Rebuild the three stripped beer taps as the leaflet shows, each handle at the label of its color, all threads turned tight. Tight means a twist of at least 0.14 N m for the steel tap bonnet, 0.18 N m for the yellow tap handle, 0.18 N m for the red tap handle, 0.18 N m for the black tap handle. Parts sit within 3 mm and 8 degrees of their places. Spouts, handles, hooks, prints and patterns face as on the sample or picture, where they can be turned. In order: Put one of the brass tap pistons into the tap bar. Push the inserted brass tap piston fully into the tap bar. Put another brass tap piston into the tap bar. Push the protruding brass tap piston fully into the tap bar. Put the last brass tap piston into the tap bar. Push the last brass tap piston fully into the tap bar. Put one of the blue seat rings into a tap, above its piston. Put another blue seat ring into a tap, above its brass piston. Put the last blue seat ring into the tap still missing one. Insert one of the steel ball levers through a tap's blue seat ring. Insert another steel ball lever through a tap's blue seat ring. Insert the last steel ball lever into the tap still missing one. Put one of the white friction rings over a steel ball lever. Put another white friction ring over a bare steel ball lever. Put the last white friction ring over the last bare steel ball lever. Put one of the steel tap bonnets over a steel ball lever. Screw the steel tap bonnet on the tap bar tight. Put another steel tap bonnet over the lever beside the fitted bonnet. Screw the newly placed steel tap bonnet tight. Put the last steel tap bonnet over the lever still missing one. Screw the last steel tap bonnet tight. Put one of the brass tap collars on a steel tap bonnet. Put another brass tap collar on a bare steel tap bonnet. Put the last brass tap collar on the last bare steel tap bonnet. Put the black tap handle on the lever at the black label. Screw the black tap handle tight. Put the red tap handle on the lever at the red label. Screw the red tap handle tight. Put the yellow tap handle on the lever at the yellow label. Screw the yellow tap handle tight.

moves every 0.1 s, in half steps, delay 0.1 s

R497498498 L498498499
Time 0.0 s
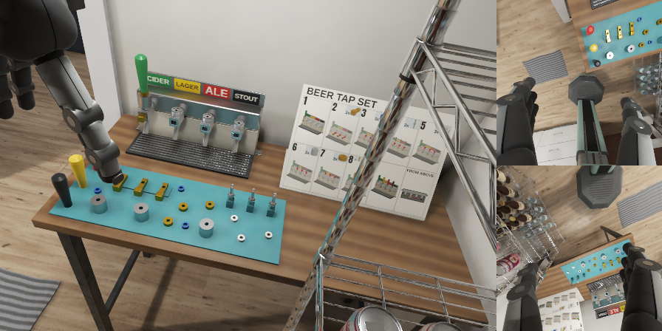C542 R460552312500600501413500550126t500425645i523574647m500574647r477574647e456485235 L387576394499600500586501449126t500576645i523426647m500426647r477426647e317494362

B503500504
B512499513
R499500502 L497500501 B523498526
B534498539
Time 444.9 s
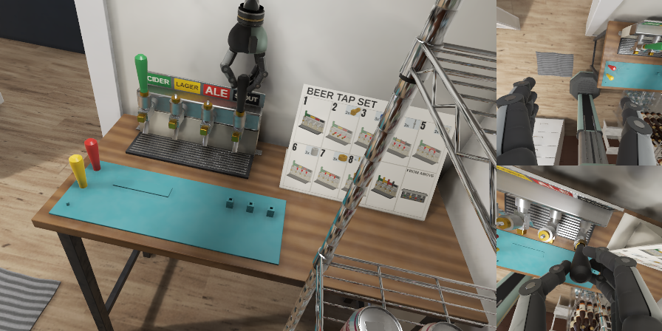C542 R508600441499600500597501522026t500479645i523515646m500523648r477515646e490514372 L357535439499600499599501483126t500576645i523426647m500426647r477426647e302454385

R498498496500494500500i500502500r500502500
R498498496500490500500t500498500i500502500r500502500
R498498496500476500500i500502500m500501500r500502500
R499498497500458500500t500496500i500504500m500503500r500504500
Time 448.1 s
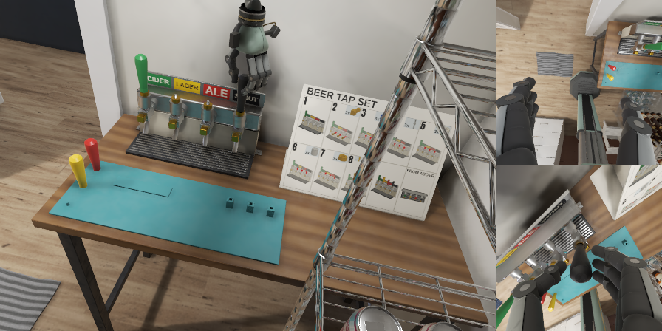C542 R509600442500600500584500446039t500471645i523527647m500528647r477527647e488506372 L357535439499600499599501483126t500576645i523426647m500426647r477426647e302454385

R496496495500440500500
R497496498500478500500e492510509
hold
hold
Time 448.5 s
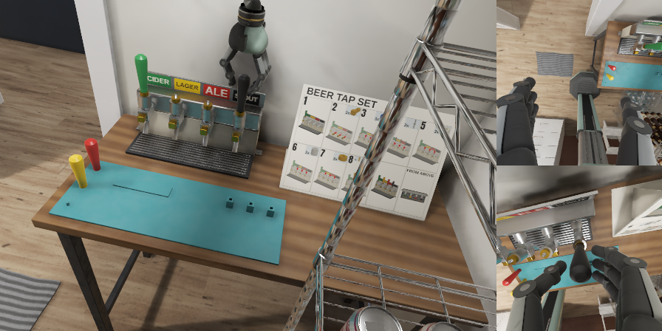C542 R509600442500600500596500471039t500471645i523527647m500528647r477527647e488505372 L357535439499600499599501483126t500576645i523426647m500426647r477426647e302454385

Rt500502500i500498500m500497500r500498500
R495496497500502500500t500506500i500495500m500494500r500495500
hold
R495496497500504500500t500506500i500495500m500494500r500495500
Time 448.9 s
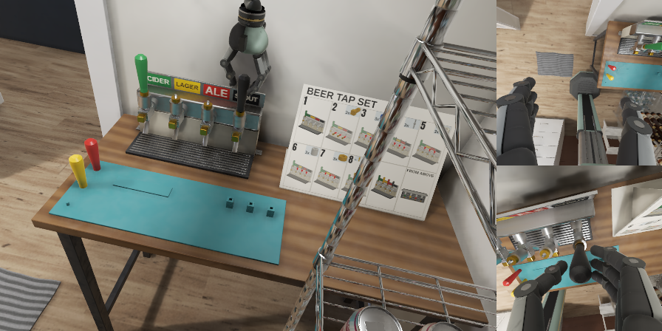C542 R509600442500600500595500470033t500474645i523525647m500524647r477525647e488506372 L357535439499600499599501483126t500576645i523426647m500426647r477426647e302454385

R495498497500508500500t500506500i500495500m500494500r500495500
R495498497500516500500i500495500m500499500r500495500
R497498498500532500500t500504499i500499500m500497499r500499500
R496498499501550498500t500509496i500497498m500492497r500497498
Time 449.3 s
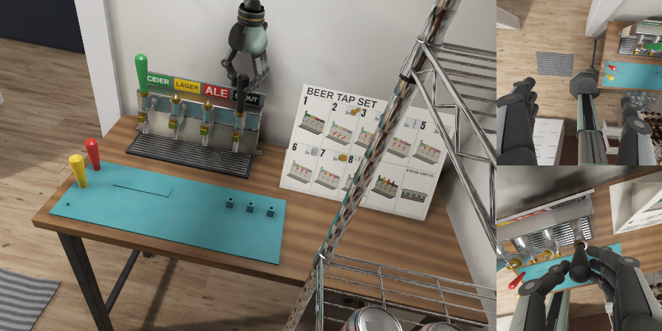C542 R508600442499600500592500461027t500478646i523519647m500523648r477519647e488506372 L357535439499600499599501483126t500576645i523426647m500426647r477426647e302454385

R497498501501574498500t500515494i500495498m500488496r500495498
R498498499500592500500t500513494
R498496499500602500500t500513495m500487496r500496499
R498496499501602498500t500513495i500496499m500484495r500496499
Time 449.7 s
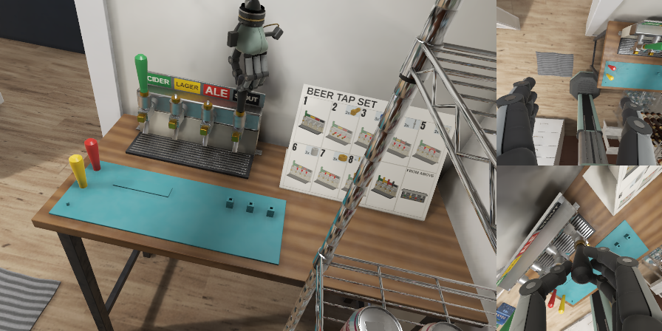C542 R509600443499600500546500411025t500482644i523515645m500524647r477515645e488510373 L357535439499600499599501483126t500576645i523426647m500426647r477426647e302454385

R498496499501604498500m500483495
R499496497501604498500e493512510
R498496496501604498500e493502507
R498496496501604498500t500510496m500485496
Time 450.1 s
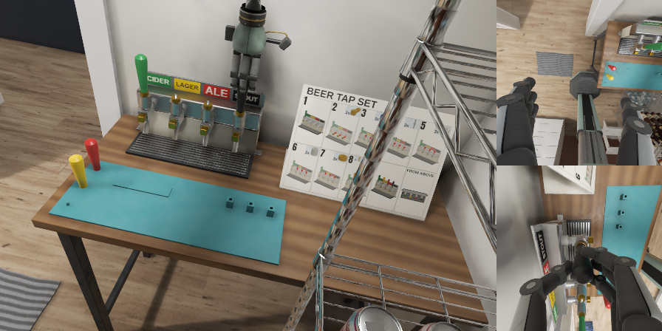C542 R509600443500600500471500404024t500482644i523512644m500525647r477512644e488512373 L357535439499600499599501483126t500576645i523426647m500426647r477426647e302454385

R499496497501606498500t500509497i500501501m500486497r500500501e494502508
R501496496501604498500
R499496494501602498500t500508497m500485496e494500505
R497498493501604498500t500507498i500501500m500487497r500501500
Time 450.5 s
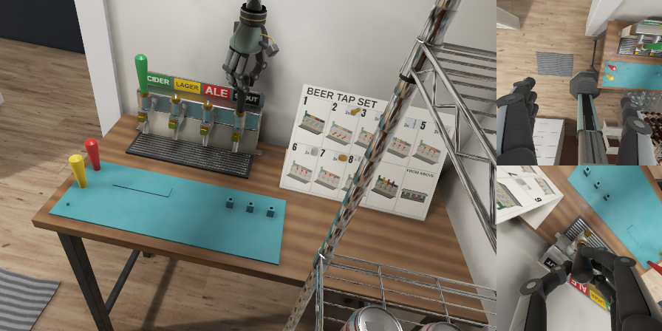C542 R510600442500600500411500454025t500482644i523513645m500525648r477513645e488512373 L357535439499600499599501483126t500576645i523426647m500426647r477426647e302454385

R497498493501604498500t500505498i500502500m500488497r500502500e498500503
R498498492501606498500t500504498m500489497r500503500
R498498492501604498500t500503499i500503501e499502502
R497498493501604498500t500505499i500501501m500487497e498500503
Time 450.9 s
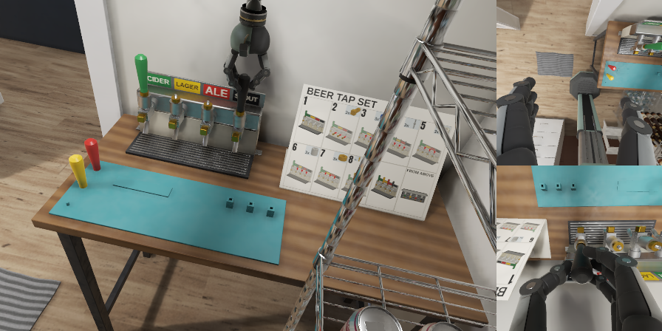C542 R510600442500600500404500529025t500481644i523515645m500524647r477515645e489512372 L357535439499600499599501483126t500576645i523426647m500426647r477426647e302454385

R497498493501606498500t500508498i500499500m500487497r500499500e494502505
R496498492500604500500t500510496i500498499m500487496e493504507
R495498494500604500500t500511496i500498499m500487496r500498499e495502507
R495498494501604498500t500509497m500488497r500499500e495502504
